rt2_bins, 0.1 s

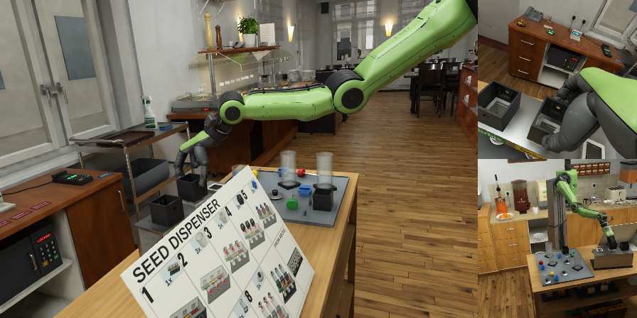R 711 -411 202, 20 15 -97, 63 -78 1, 51, tips 15 13 124, 23 79 125, 6 79 125, -10 43 56. Base. Camera 833 434 519, -28 -91 -30, -95 31 -8

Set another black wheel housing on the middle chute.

0 128 128 127 128 128 128 159 128 128 128 128 128 128 128 128 128 128 128 128 128 128 128
